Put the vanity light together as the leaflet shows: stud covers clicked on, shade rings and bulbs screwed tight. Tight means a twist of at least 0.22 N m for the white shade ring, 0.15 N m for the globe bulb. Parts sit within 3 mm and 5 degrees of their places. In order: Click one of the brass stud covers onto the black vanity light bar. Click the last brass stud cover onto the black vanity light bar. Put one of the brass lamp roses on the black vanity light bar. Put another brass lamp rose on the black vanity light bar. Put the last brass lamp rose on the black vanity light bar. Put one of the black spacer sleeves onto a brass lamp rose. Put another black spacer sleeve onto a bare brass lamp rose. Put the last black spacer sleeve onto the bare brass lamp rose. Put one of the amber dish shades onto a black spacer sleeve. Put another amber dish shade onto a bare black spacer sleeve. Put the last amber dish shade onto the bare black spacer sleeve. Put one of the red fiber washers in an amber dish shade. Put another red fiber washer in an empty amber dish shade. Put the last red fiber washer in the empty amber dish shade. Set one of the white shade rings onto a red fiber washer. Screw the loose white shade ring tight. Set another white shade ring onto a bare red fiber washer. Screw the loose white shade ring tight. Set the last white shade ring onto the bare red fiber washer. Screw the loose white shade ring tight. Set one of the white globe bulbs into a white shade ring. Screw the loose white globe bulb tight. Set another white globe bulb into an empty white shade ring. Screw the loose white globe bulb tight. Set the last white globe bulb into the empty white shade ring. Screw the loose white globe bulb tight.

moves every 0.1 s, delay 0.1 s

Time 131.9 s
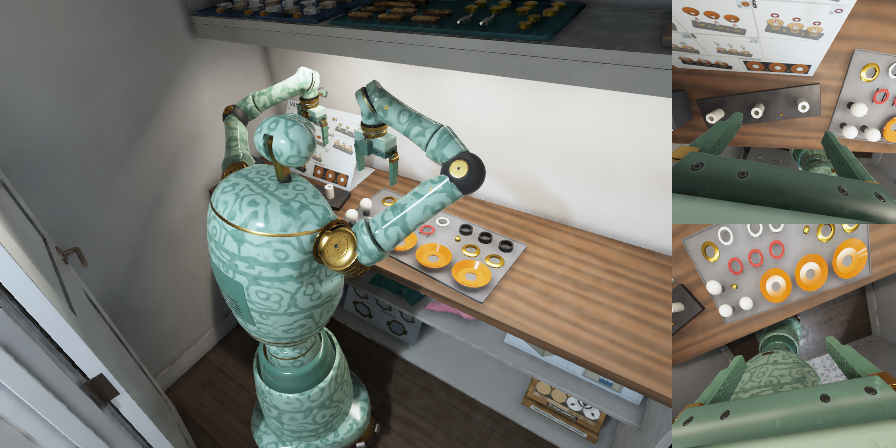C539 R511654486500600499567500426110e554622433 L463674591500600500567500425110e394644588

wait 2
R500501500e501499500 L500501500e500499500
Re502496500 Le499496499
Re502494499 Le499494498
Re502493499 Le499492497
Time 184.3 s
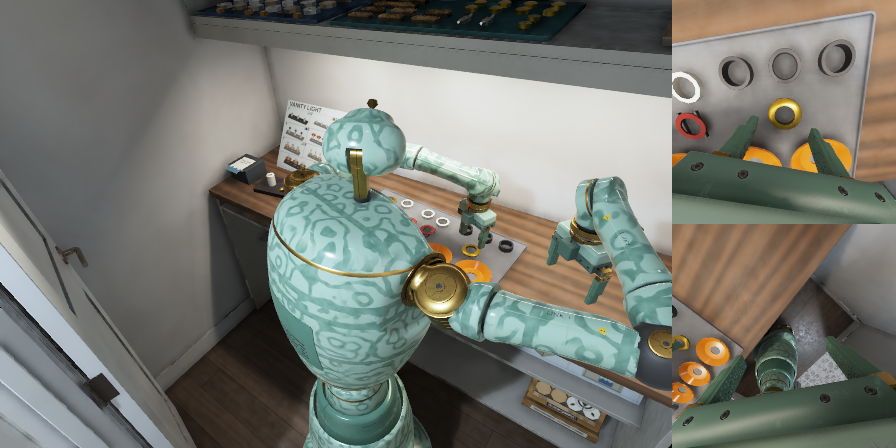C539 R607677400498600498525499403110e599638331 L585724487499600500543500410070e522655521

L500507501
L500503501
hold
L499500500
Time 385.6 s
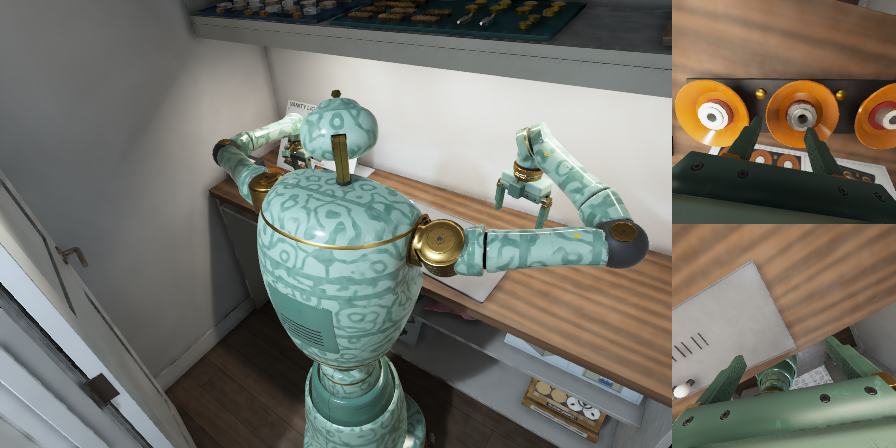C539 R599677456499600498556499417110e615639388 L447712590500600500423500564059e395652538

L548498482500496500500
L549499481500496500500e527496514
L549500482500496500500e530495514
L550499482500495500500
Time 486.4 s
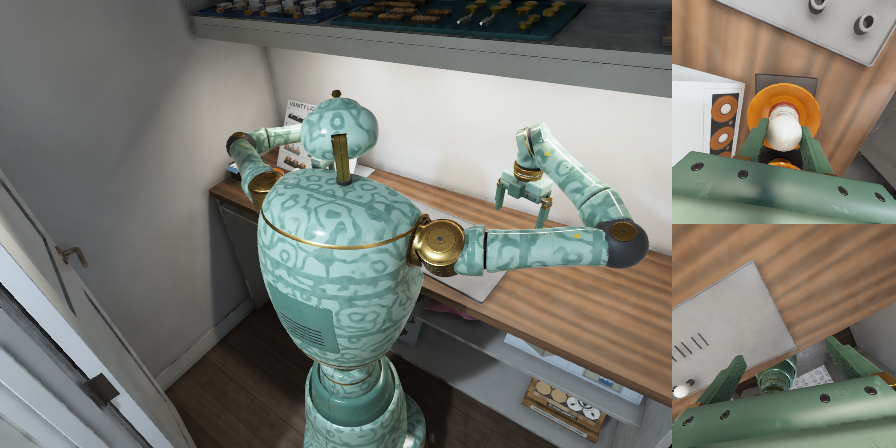C539 R599677456499600498556499417110e615639388 L470713577500600501433501426043e405650544

L499499500499552500500
L499499500500552500500
L499499500500552500500
L500499500500553500500
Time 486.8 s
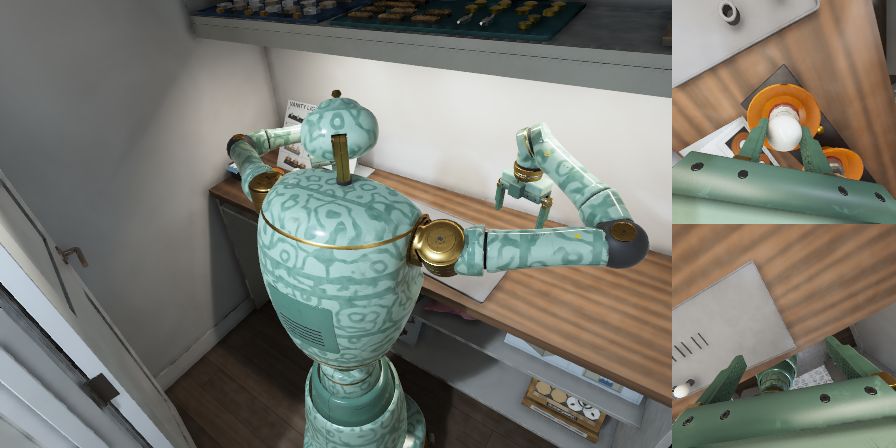C539 R599677456499600498556499417110e615639388 L470713577500600500400500495043e405652544

L500499500500553500500
L500499500500553500500e500502500
L500499500500552500500
L500499500500552499500
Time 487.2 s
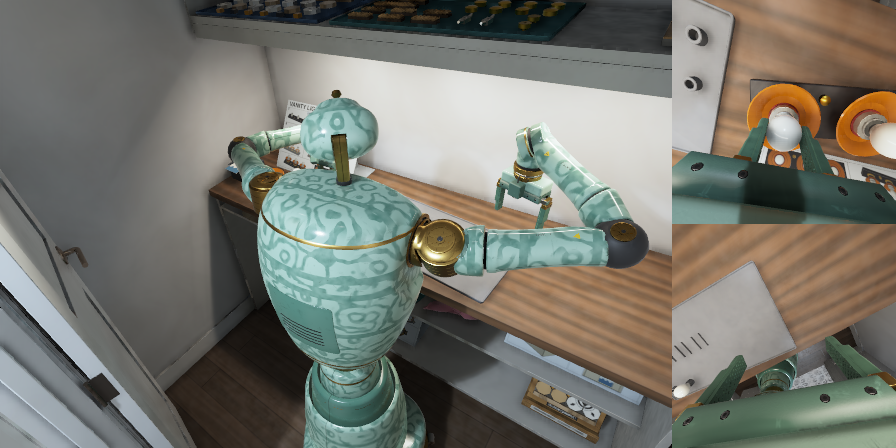C539 R599677456499600498556499417110e615639388 L470713577500600500425500567043e405654544

L500499500500552499500
L500499500500541499500
L500499500500521499500
hold
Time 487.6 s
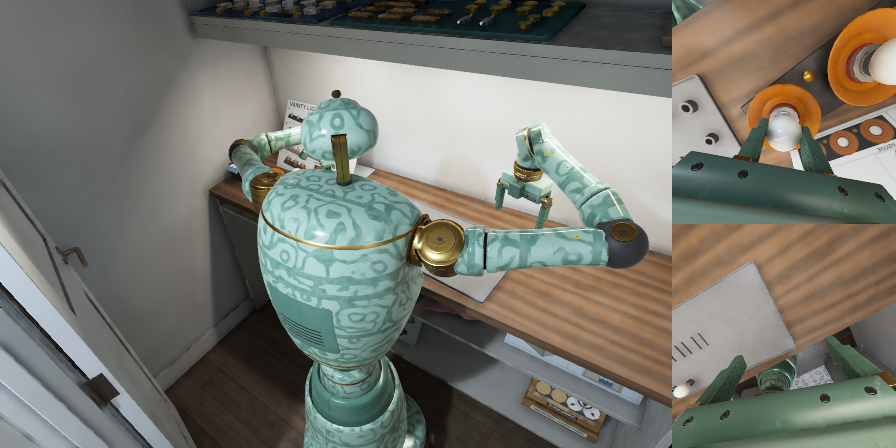C539 R599677456499600498556499417110e615639388 L470714577500600500479500598043e405657544

hold
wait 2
L499499500500502500510
hold
hold
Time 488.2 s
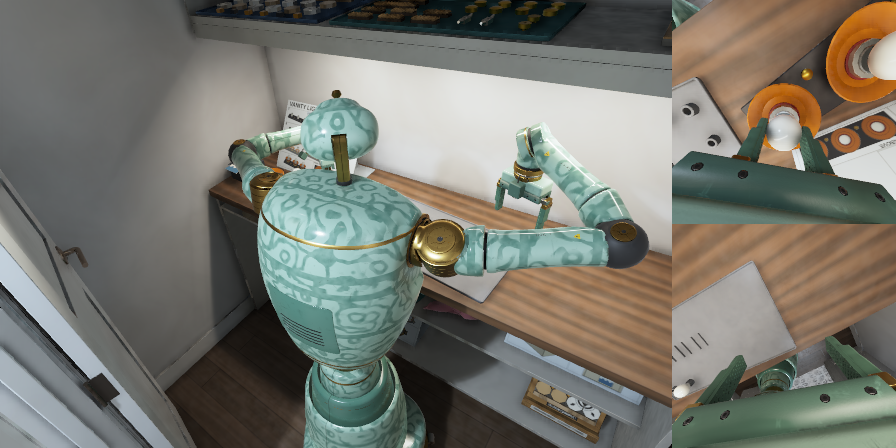C539 R599677456499600498556499417110e615639388 L470713577500600500481500598053e405657544

L500500499
L500497499
L500490499
L500481499
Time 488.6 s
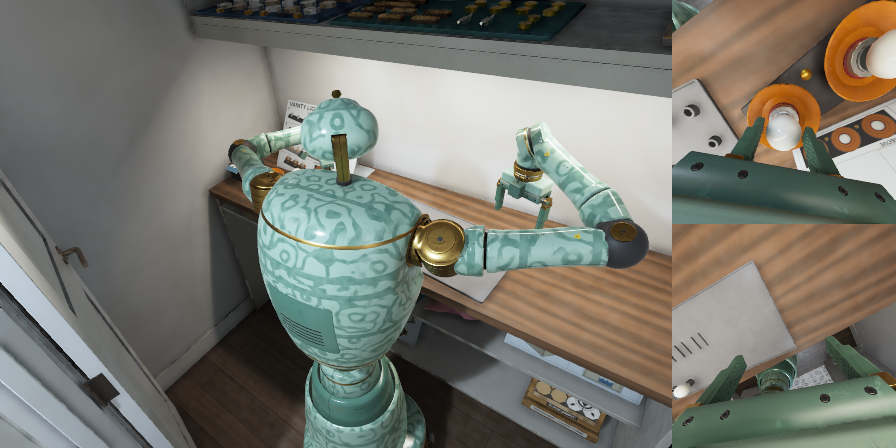C539 R599677456499600498556499417110e615639388 L470713577500600500482500598053e405657544

L500472498500498500500
L504471491500495500506
L512477480500491500500
L519486469500487501500
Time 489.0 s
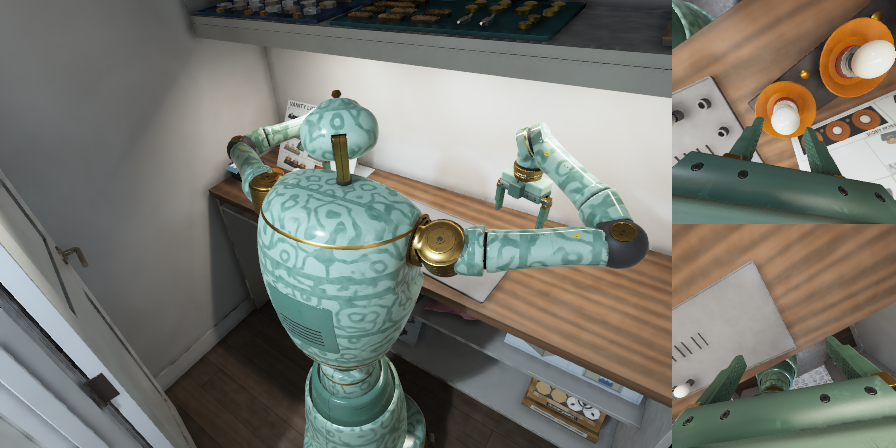C539 R599677456499600498556499417110e615639388 L471703576500600500479500598059e405653544

L523492461500483501500e512489505
L525496458500482500500e513488505
L525499458499481500500
L524500459499481500500
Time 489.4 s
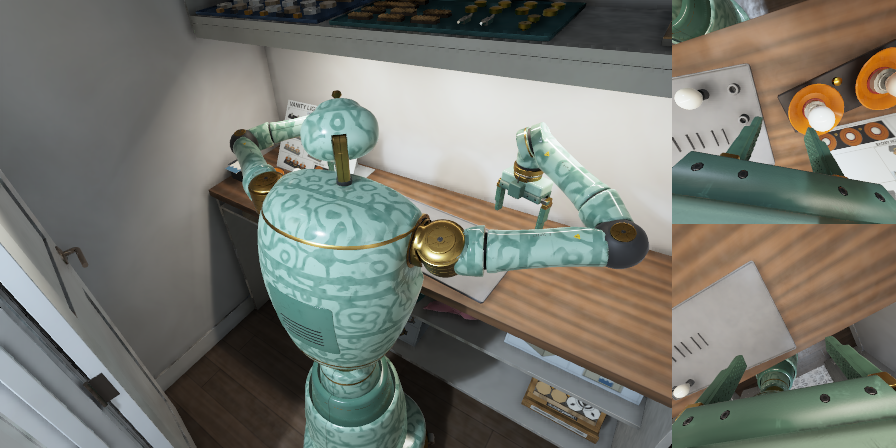C539 R599677456499600498556499417110e615639388 L480699561500600501457499590059e409648546

L524500459499481500500
L524501460500481500500
L524503460500481500500
L524506460500481500500
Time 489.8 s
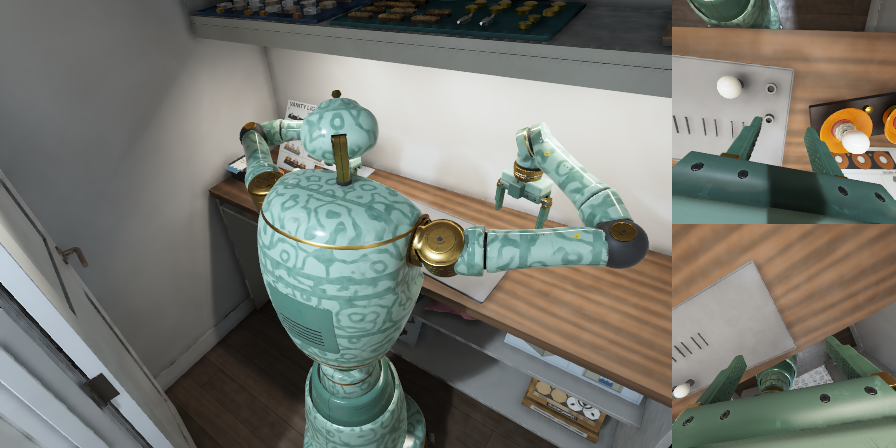C539 R599677456499600498556499417110e615639388 L491699543500600501434500575059e418644548

L524510460500482500500
L523517463500483500500
L519525469500484500500
L512527479500487500500
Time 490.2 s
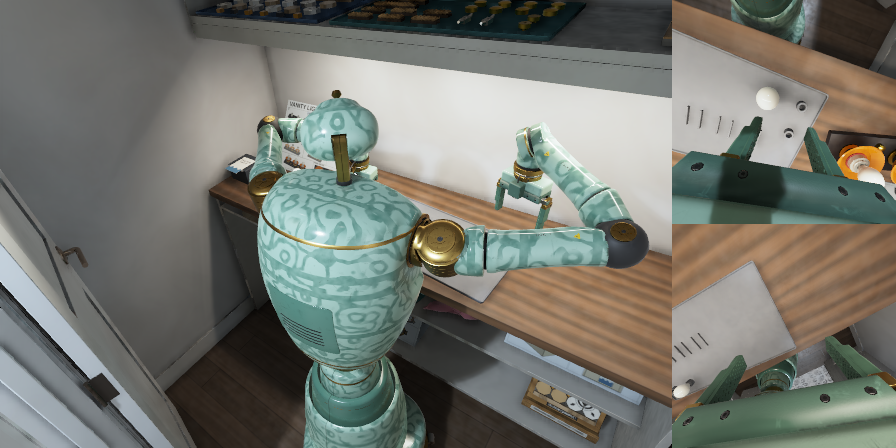C539 R599677456499600498556499417110e615639388 L502704526500600501416499555059e434642551

L506523490500492499500
L502515497499496499500
L500507499
L499503500500500500500
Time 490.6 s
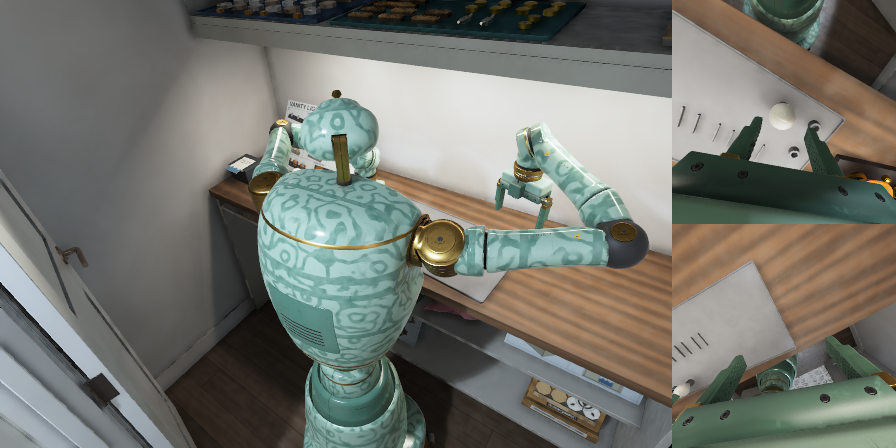C539 R599677456499600498556499417110e615639388 L505713520500600500410500543059e440647551

hold
hold
hold
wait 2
L501504500500500500497
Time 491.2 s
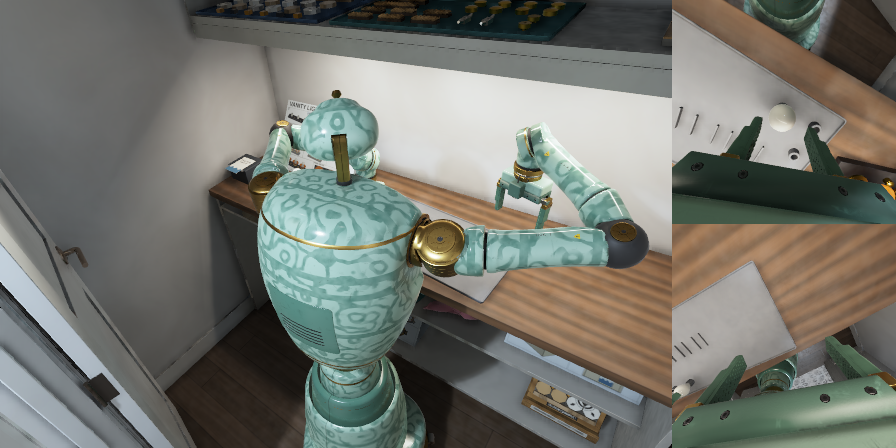C539 R599677456499600498556499417110e615639388 L505714520500600500410500543059e440647551

L502510499
L502518499
L501522500
L500519500
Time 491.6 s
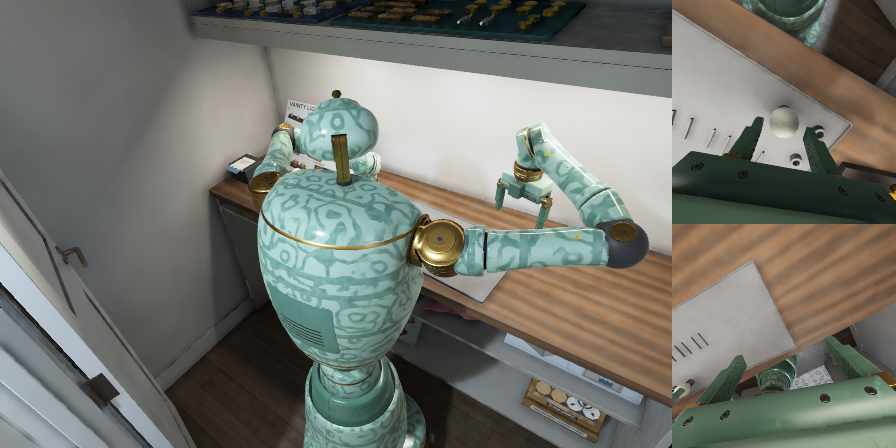C539 R599677456499600498556499417110e615639388 L506720520499600500410500543056e441650551

L500513499
L500507500
L500503500
L499501500
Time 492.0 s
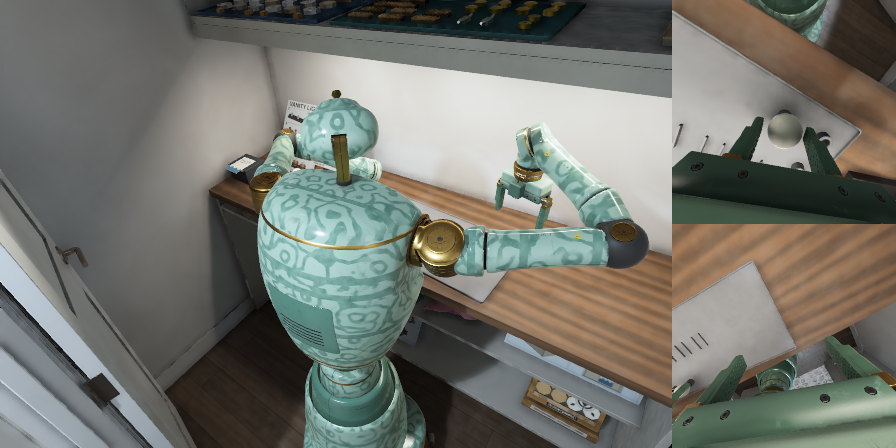C539 R599677456499600498556499417110e615639388 L506725520500600500410500543056e442655551

hold
hold
L500499500500500500482
hold
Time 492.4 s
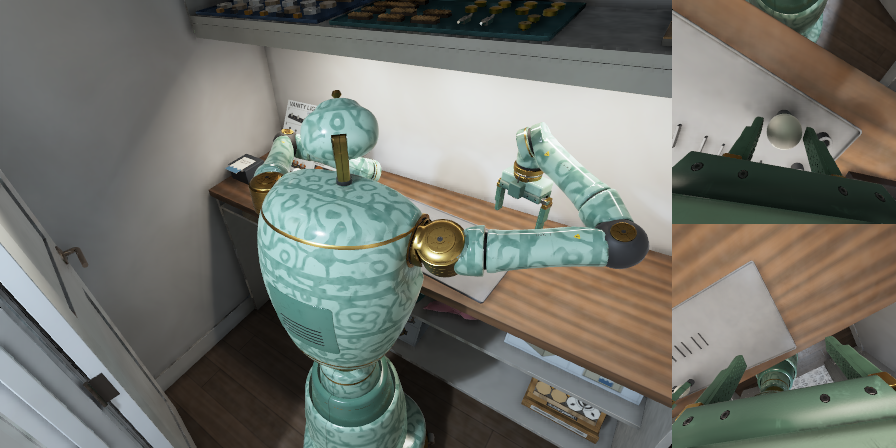C539 R599677456499600498556499417110e615639388 L506725520500600500410500543056e442655551

hold
L500500499
L500500499500500500494
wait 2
L500493500
L500486500
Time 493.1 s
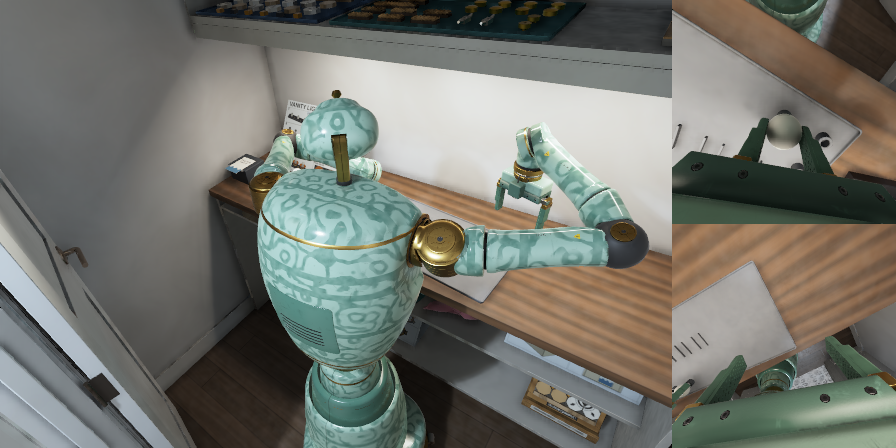C539 R599677456499600498556499417110e615639388 L506725520500600500410500543043e442655551

L499475500500497500500
L498466501500494500500
L495461503500491500500
L491461507500489500500
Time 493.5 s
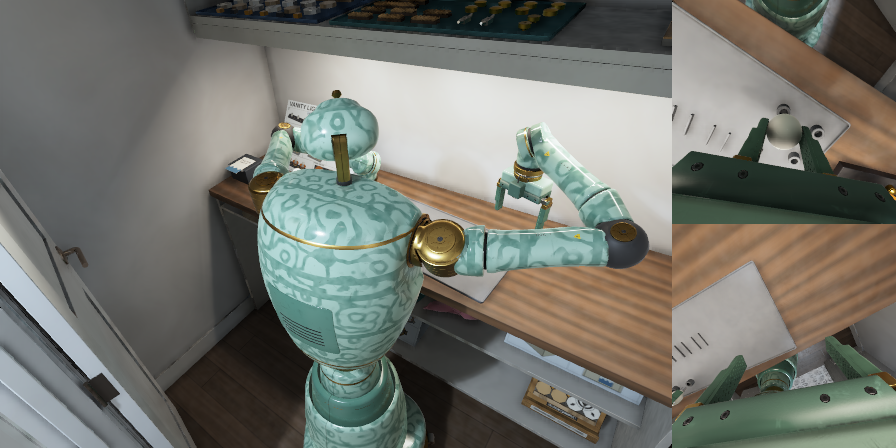C539 R599677456499600498556499417110e615639388 L506715521500600500408500539043e441648551

L484462513500488500500
L479465518500488500500
L473472524500486500500
L468478528500485501500
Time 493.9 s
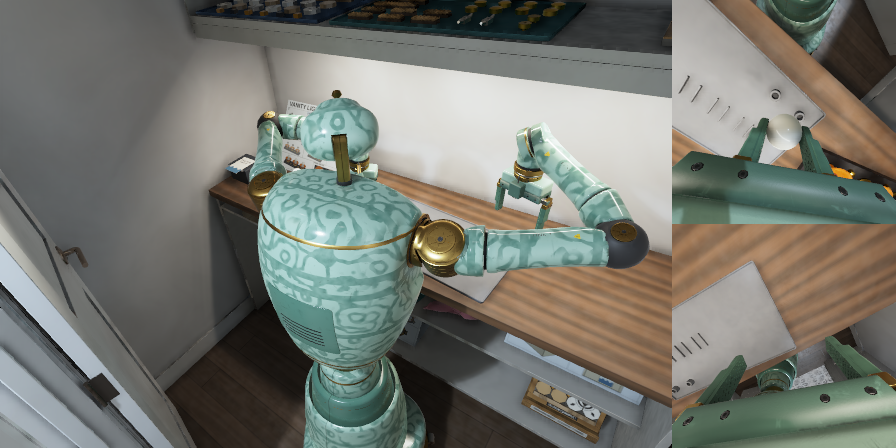C539 R599677456499600498556499417110e615639388 L500699526501600500403501523043e431637550

L464485532499484501500
L461491535500483500500
L459497537500482500500
L459499537500482501500
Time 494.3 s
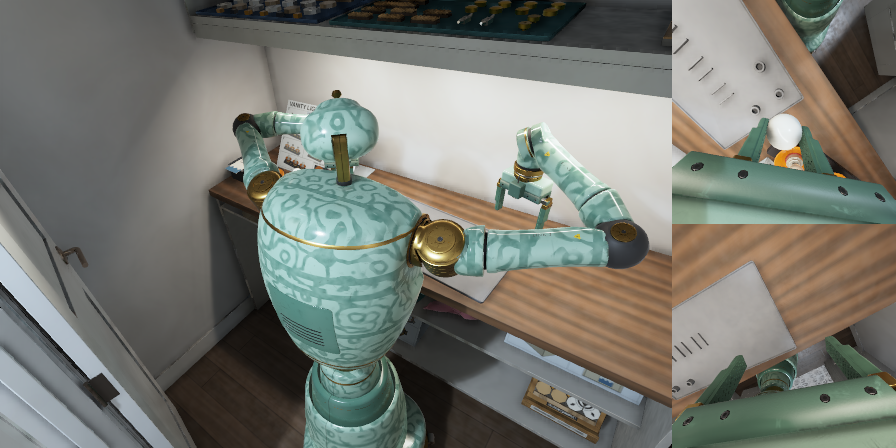C539 R599677456499600498556499417110e615639388 L485692540501600500400501499043e411636545

L460500537500482501500
L460500536500481501500
L459500537500481501500
L459500537501481500500
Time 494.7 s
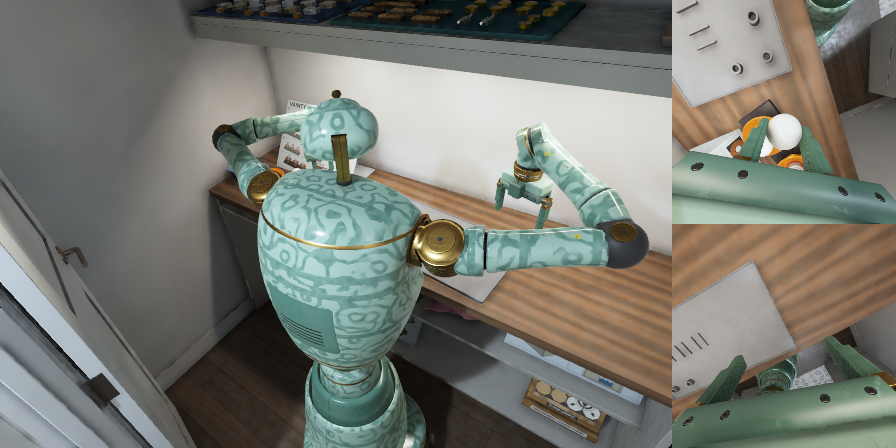C539 R599677456499600498556499417110e615639388 L467692555500600499404500472043e396641538

L460501537501481500500
L460501536501482501500
L459501537500482501500
L459500538500481501500
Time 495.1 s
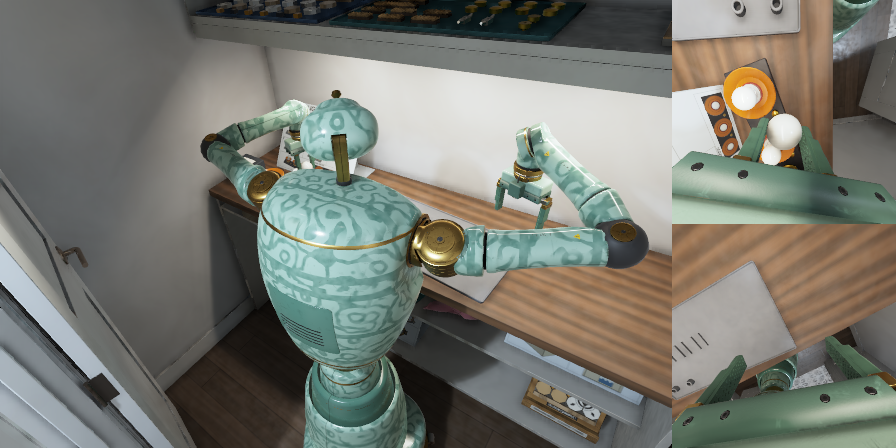C539 R599677456499600498556499417110e615639388 L450692571501600500415500447043e388644533

L458500538501481501500
L457501538501482500500e498499499
L456502539501482500500e501498502
L457503539501483501500e505498505
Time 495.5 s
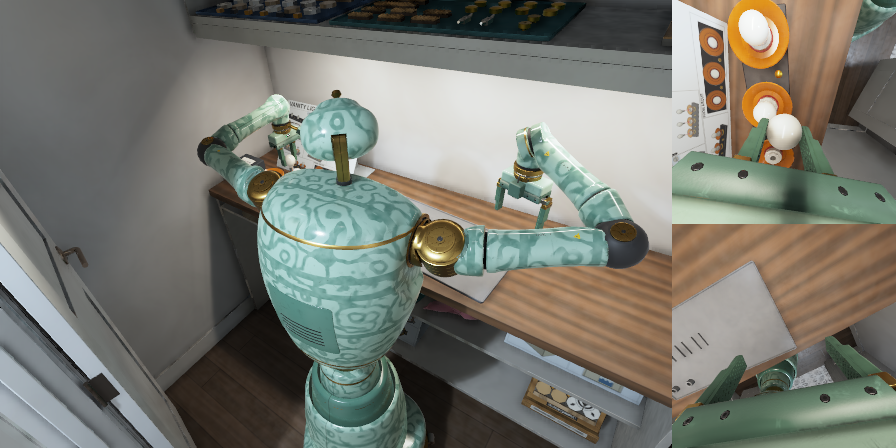C539 R599677456499600498556499417110e615639388 L433692587501600499433500426043e386646531

L458508538501483501500e509499508
L460512537501484501500e513499510
L465520531501486501500
L473525523501488501500
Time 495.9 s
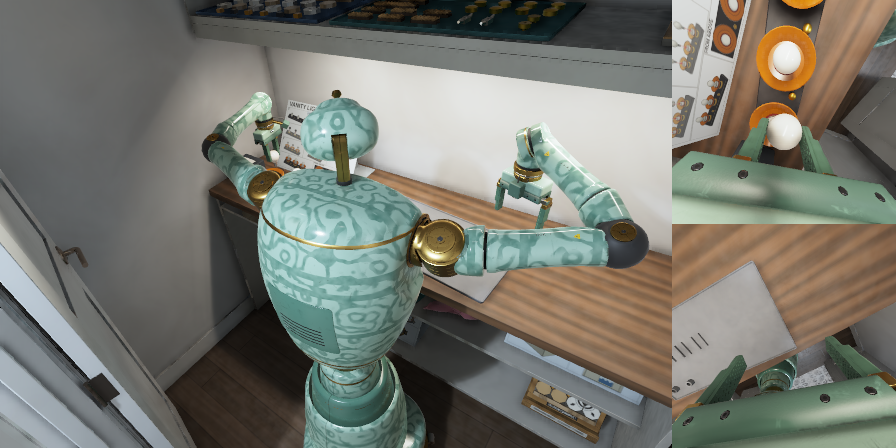C539 R599677456499600498556499417110e615639388 L415695603501600499453500412043e390645534

L484524513501492501500
L493518505501496501500
L498511501501498501500
L499505500
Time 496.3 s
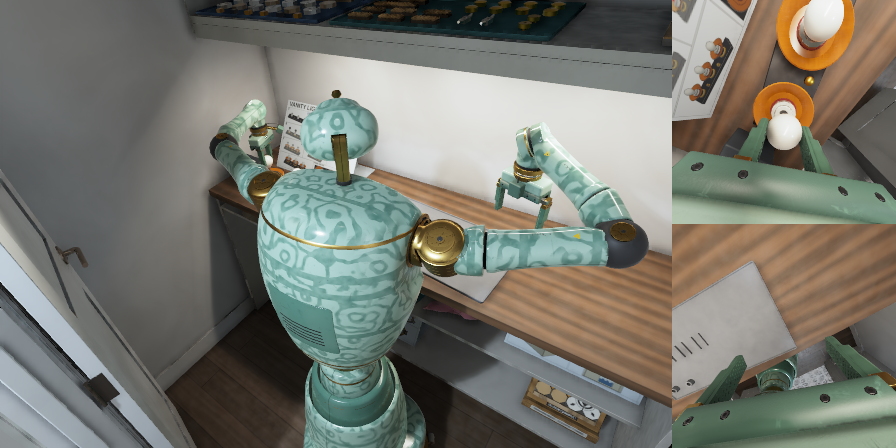C539 R599677456499600498556499417110e615639388 L408704609501600499463500407043e394647537

hold
hold
L500500499
hold
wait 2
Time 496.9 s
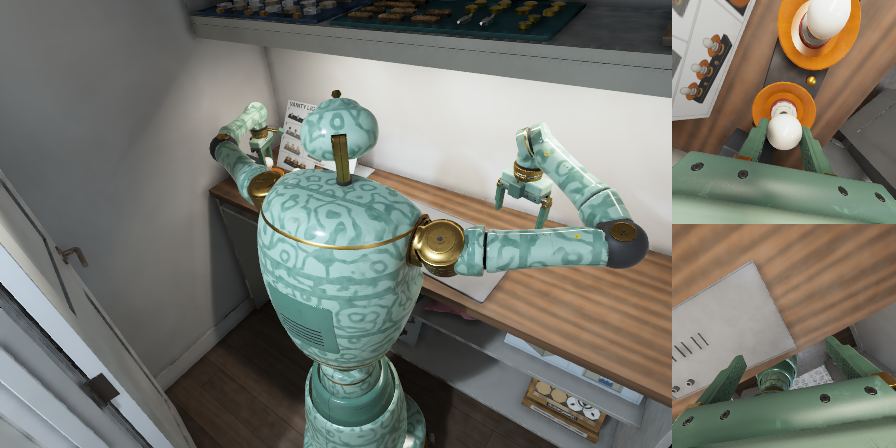C539 R599677456499600498556499417110e615639388 L407706609500600500464500407043e394647537

L499503500
L498507500
L498510500
L499510500
L500507500
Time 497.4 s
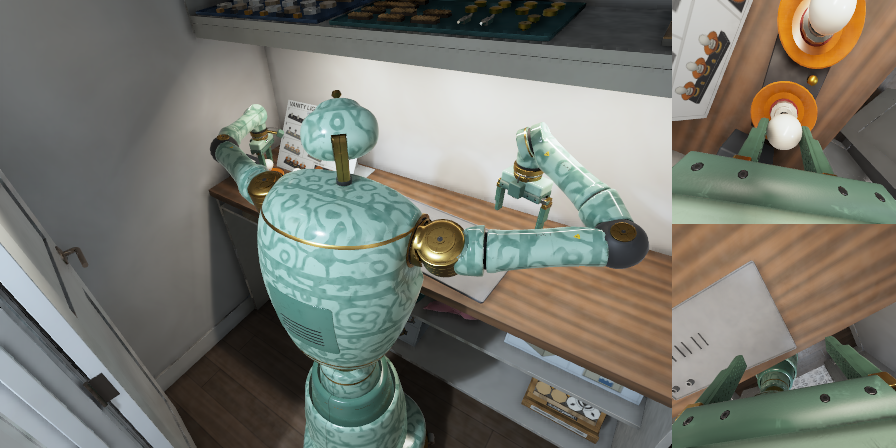C539 R599677456499600498556499417110e615639388 L407709609500600500464500407043e394648537

L500505500
hold
hold
hold
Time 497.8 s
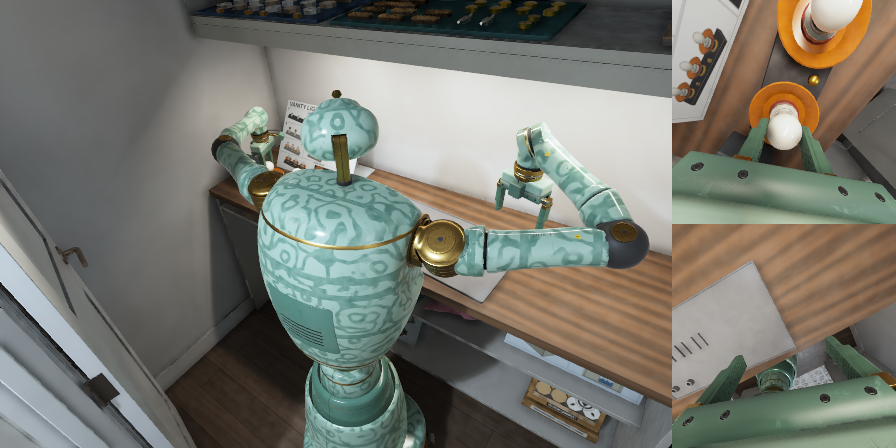C539 R599677456499600498556499417110e615639388 L407711609500600500464499407043e395649538

hold
hold
L499502500501519500500
L499502500501539499500
L499502500501547499500
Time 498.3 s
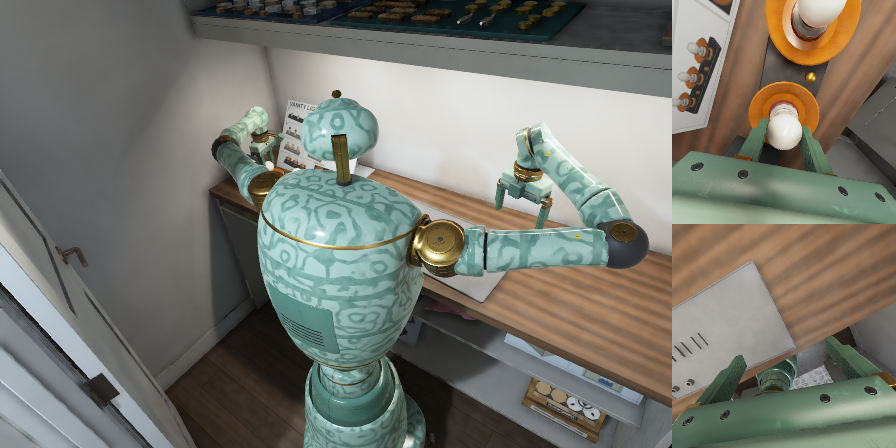C539 R599677456499600498556499417110e615639388 L407711609500600499448499415043e395649538

L499502500502547499500e497500498
L499502500502548499500
L499501499502548499500
L499501499501548499500
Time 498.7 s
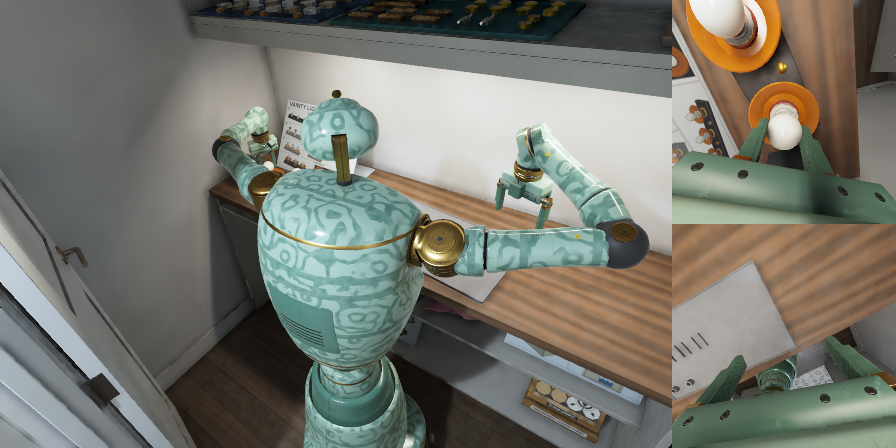C539 R599677456499600498556499417110e615639388 L407711609499600500405499469043e395650538

L499501499501548499500
L499501499501548499500
L498501499500544499511
L498501499500528499500
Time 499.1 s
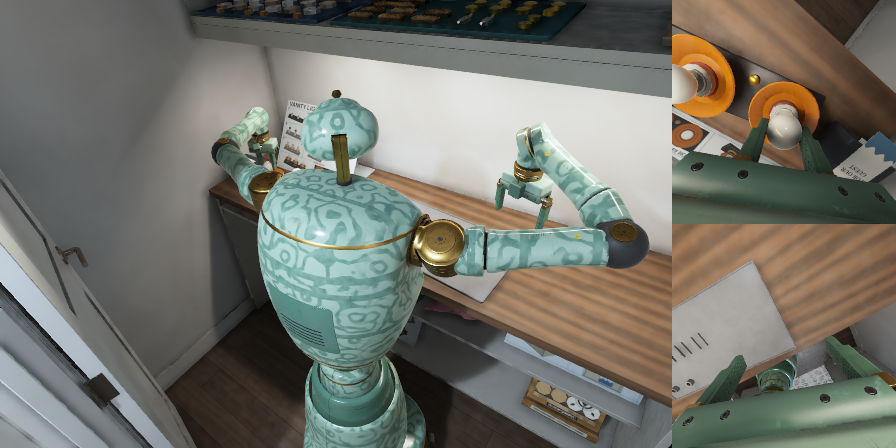C539 R599677456499600498556499417110e615639388 L407711609499600501407499537044e394651538

L499500499500511499500
hold
L501499500500496499500
L501499500500477500500e501497502
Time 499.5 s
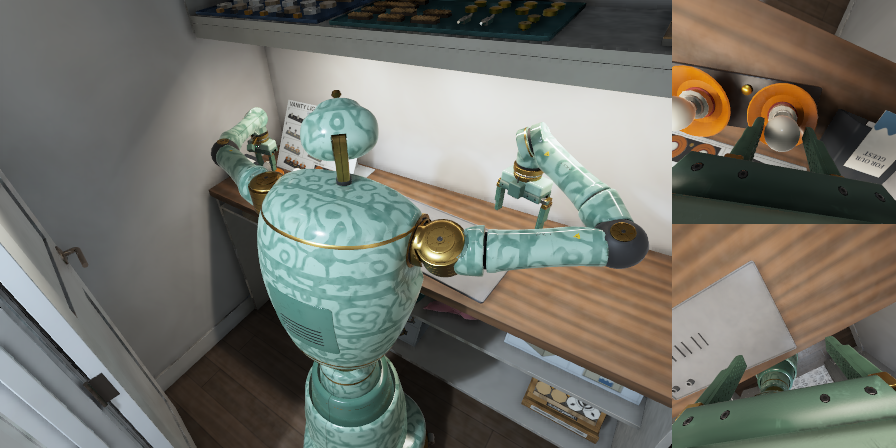C539 R599677456499600498556499417110e615639388 L407712609500600500414500551054e394652537

L501500500499456500500
L501499499499446500500
L500499499499444500500
L499499500499444500500e501494500
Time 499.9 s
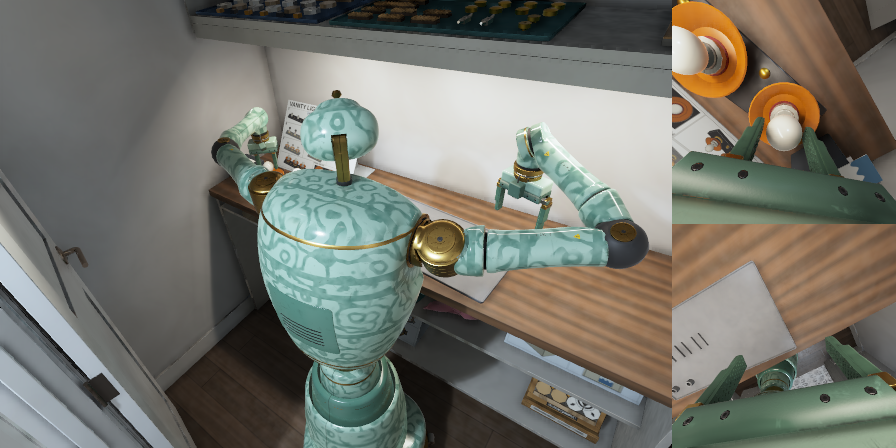C539 R599677456499600498556499417110e615639388 L407712609500600500400500491054e394651538

L500500500499444500500
L500499500499444501500
L500500499499444501500
L500500499500445500500
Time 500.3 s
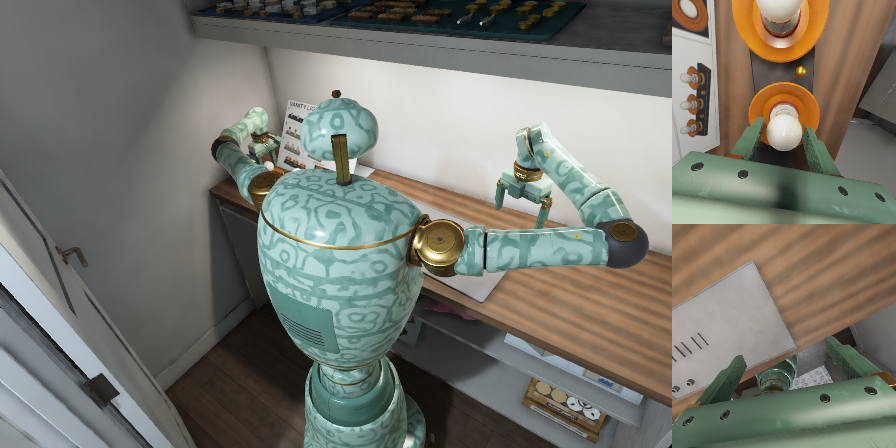C539 R599677456499600498556499417110e615639388 L407712609500600500440500420054e395649538

L500500499500444500500
L500499500499444500500
L500499500499444500500e502495502
L500500500499445500500
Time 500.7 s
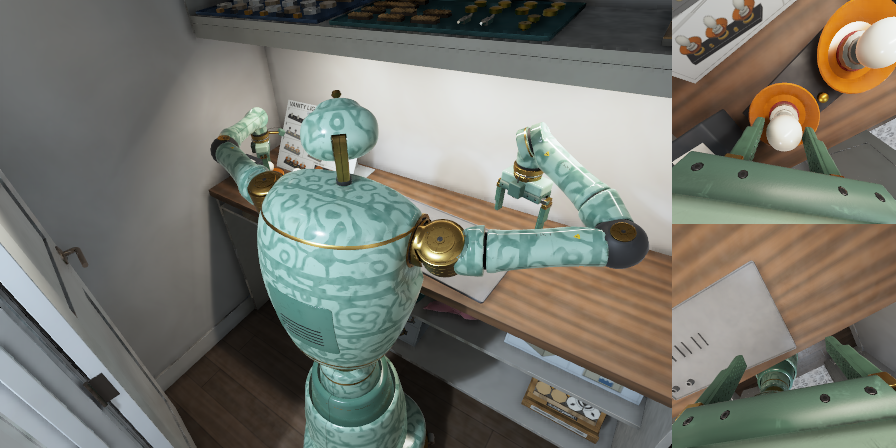C539 R599677456499600498556499417110e615639388 L407712609500600500518500402054e394649538

L500499499499444500500
L500500499499444500500
L500500499499444500500
L500500500499444500500e502495501
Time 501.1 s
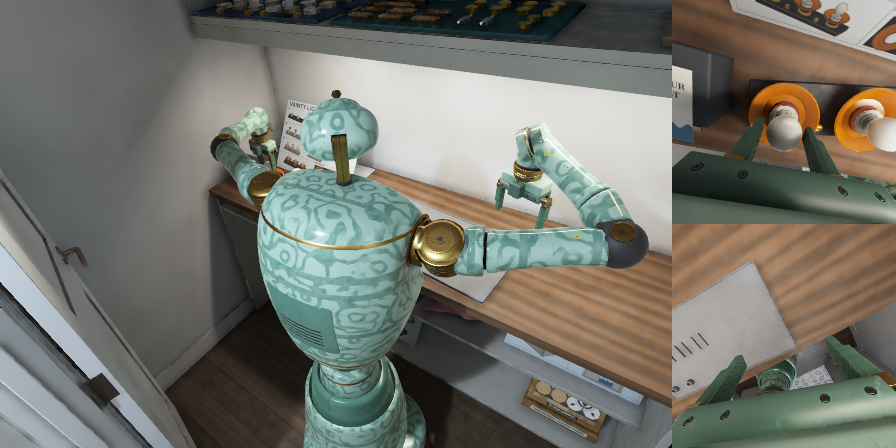C539 R599677456499600498556499417110e615639388 L407712609500600500585500447054e395647538

L500499500499444500500
L500499500499445500500
L499500499499445500500
L499500499499444500500
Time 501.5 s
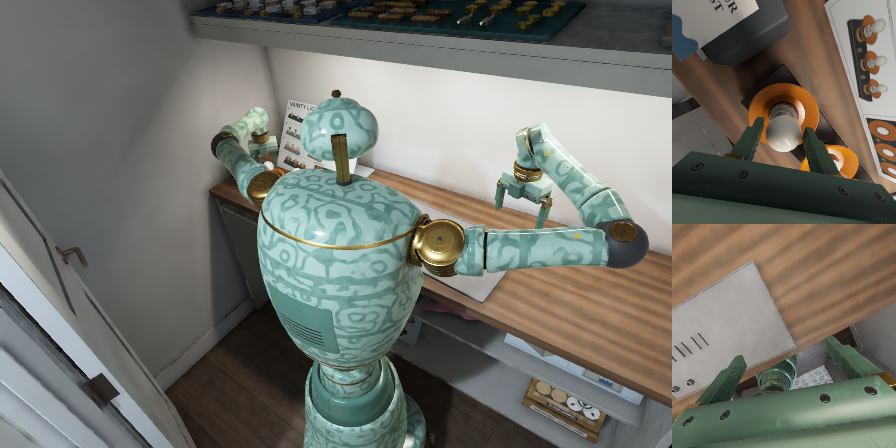C539 R599677456499600498556499417110e615639388 L407712609500600500596500526054e395646538

L500499499499444500500
L500499500499445500500
L500499500499444501500
L500500500499444501500e499503498
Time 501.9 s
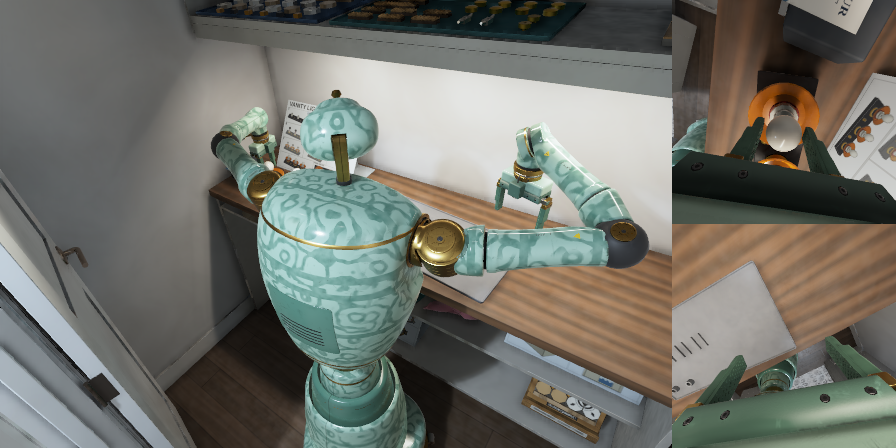C539 R599677456499600498556499417110e615639388 L407712609500600500546500589054e395645538

L500500499500445500500
L499500499500444500500
L500499500499448500500
L500499500499467500500
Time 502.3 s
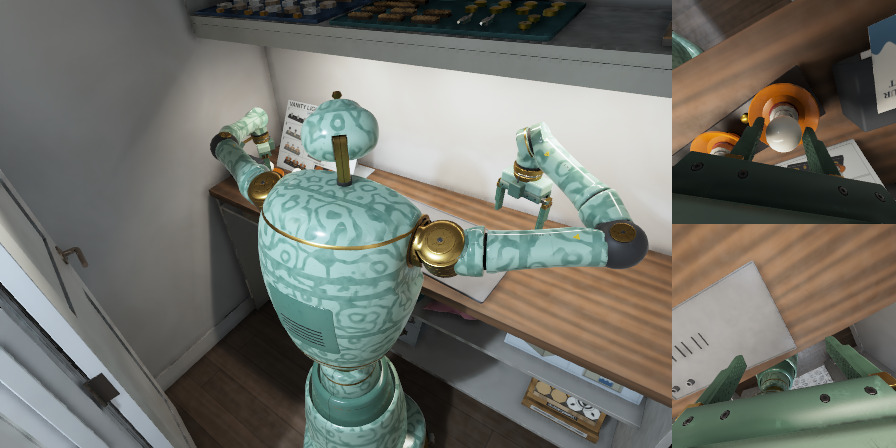C539 R599677456499600498556499417110e615639388 L407712609500600500466500594054e395646538

L500499500500488500500
hold
L499500499500500500484
hold
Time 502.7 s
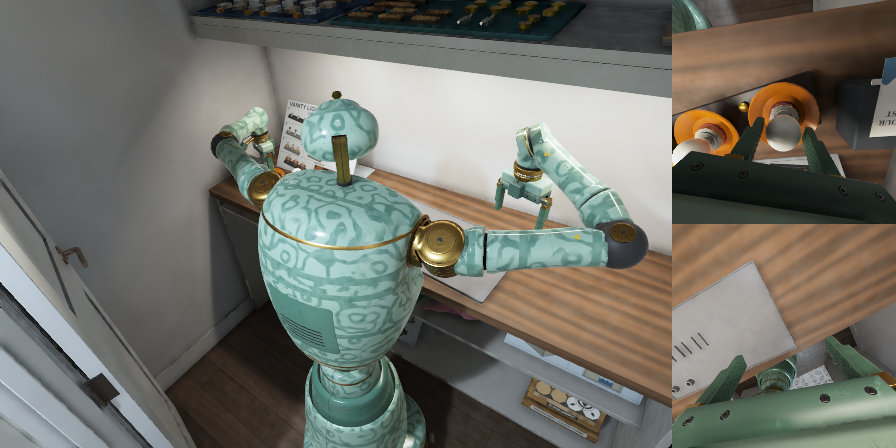C539 R599677456499600498556499417110e615639388 L407711609500600500448500585054e395646538

hold
L500500500
L500500500500504500500
L500500500501522500494
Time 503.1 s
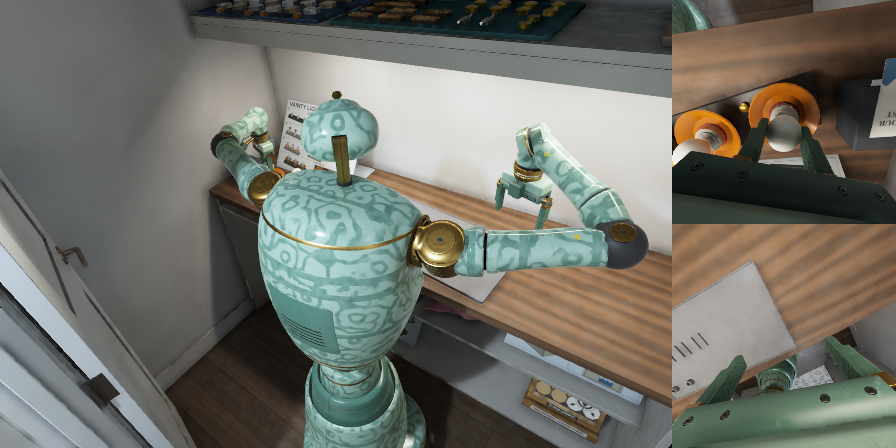C539 R599677456499600498556499417110e615639388 L407711609500600500448500586043e395646538

L500500500501541500500
L500500500501551500500
L500500500501553500500
L500500500501552499500
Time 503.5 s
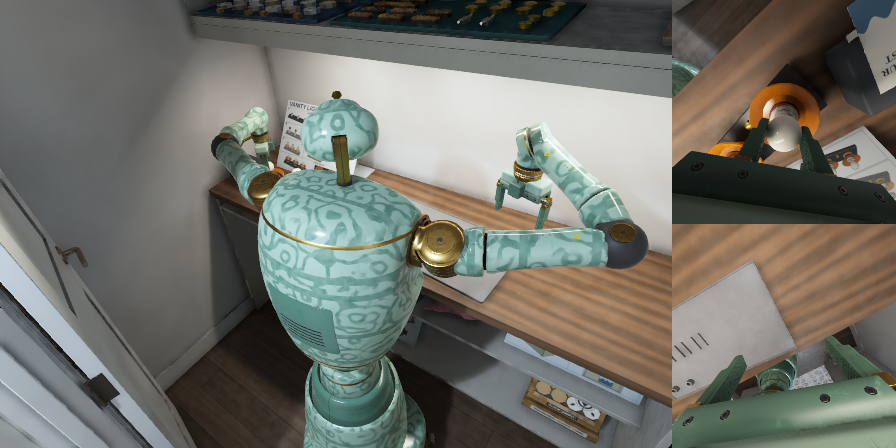C539 R599677456499600498556499417110e615639388 L407712609500600499496501600043e395647538

L500500500502552499500
L500500500502552499500e498500499
L500500500502553499500
L500500500502553498500
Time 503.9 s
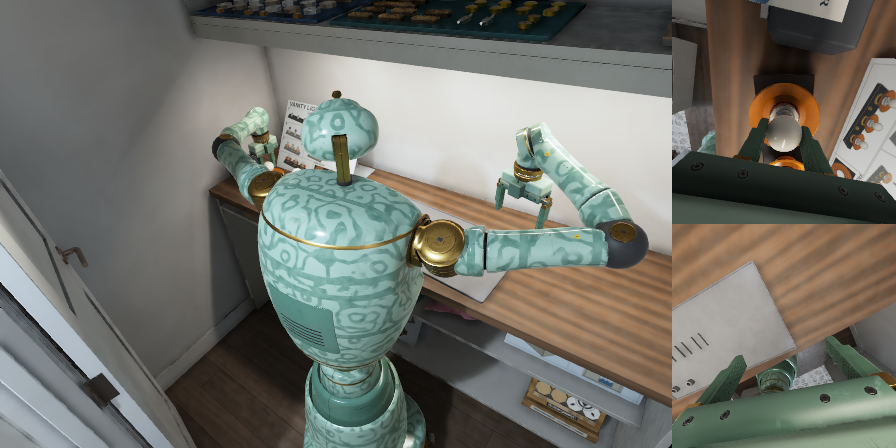C539 R599677456499600498556499417110e615639388 L407712609499600499574502567043e395648538

L500499500502552498500
L500499500501552498500
L500499500501553498500
L500499500501553498500
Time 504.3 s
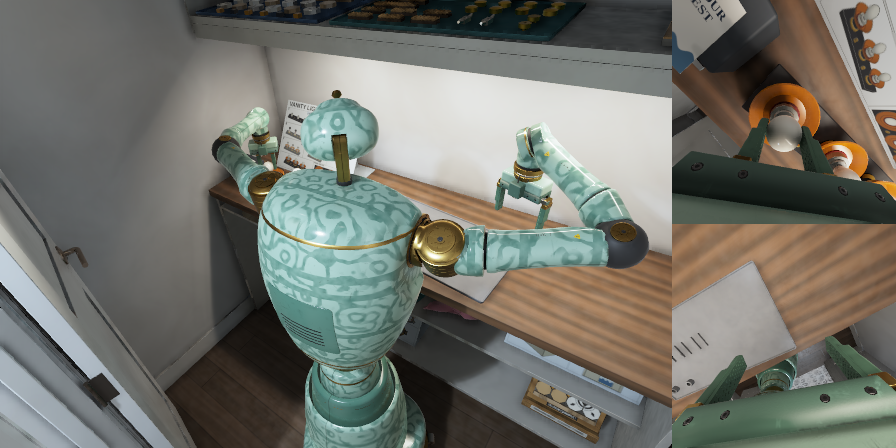C539 R599677456499600498556499417110e615639388 L407712609498600499600502495043e395649538

L500499500501552498500e498500499
L500499500500552498500
L500499500500552498500
L500499500500553498500
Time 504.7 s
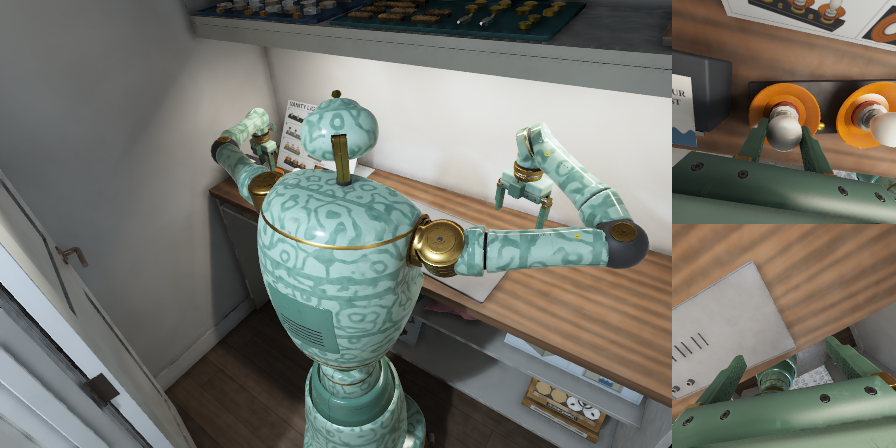C539 R599677456499600498556499417110e615639388 L407712609499600501568501427043e394650538

L499499500500553499500
L499499500500552499500
L499499500500552500500e501499500
L499499500500552500500
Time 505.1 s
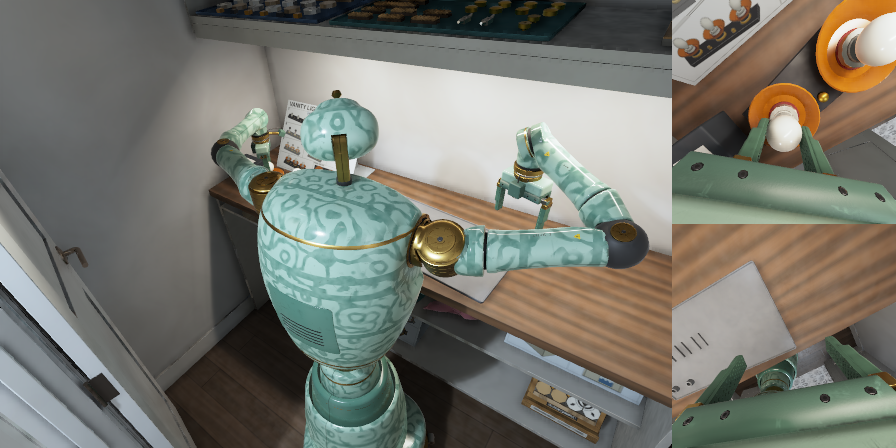C539 R599677456499600498556499417110e615639388 L407712609500600500496500400043e394652537

L499499500500552500500
L499499500501553500500
L499499500501553500500
L500499501501552500500
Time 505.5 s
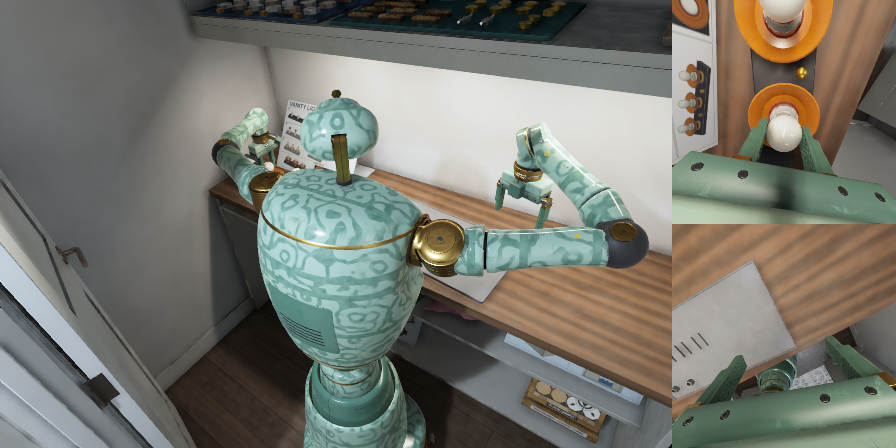C539 R599677456499600498556499417110e615639388 L407712609500600500427500432043e394652538

L500499501501552500500
L500499501502553499500e498499499
L500499501502553499500
L500499501501552499500
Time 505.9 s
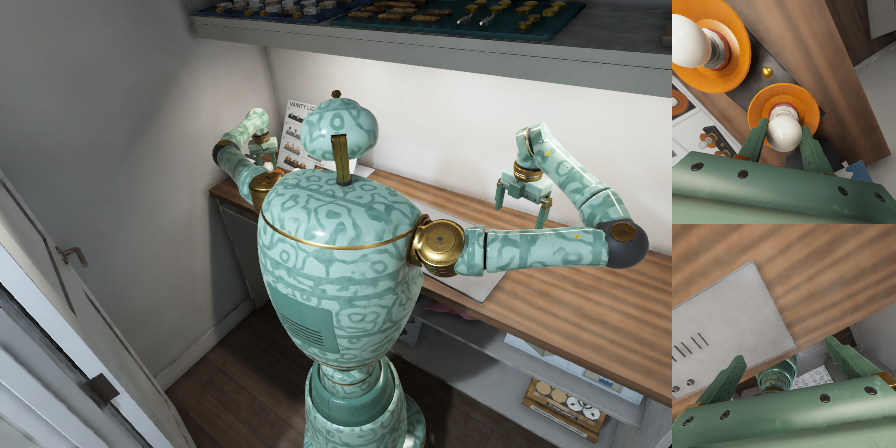C539 R599677456499600498556499417110e615639388 L407712609499600500400499503043e394653538

L500499501501548499500
L500499501501531499500
hold
L500498501500502499500
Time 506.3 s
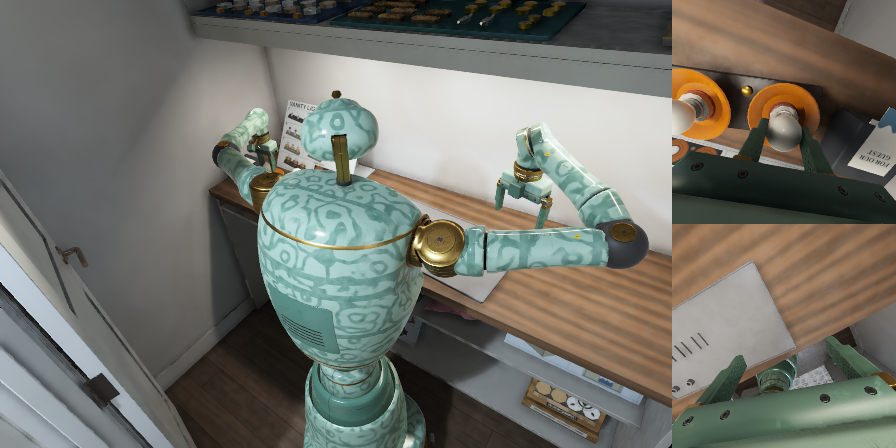C539 R599677456499600498556499417110e615639388 L407712609499600500417499556043e394654538

hold
hold
L500500500500500500500
hold
hold
hold
L500500500500500500500
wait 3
L500500500500500500511
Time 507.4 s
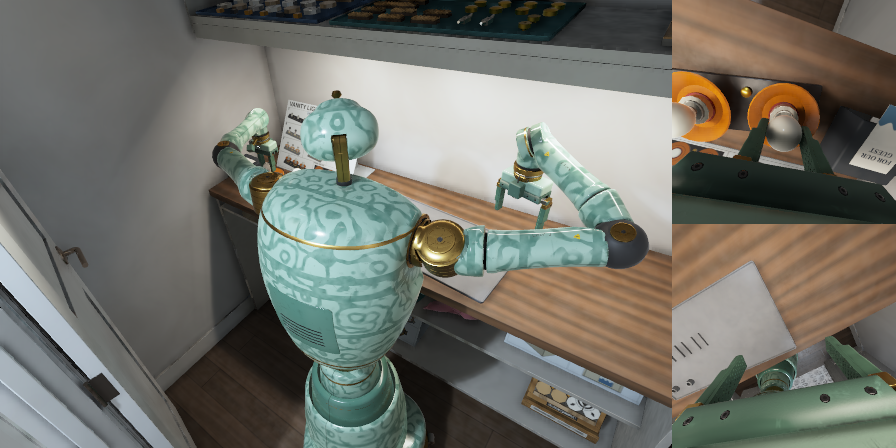C539 R599677456499600498556499417110e615639388 L407712609499600500418499557043e394654538

hold
hold
L500499500500485499500
L500498500500462499500
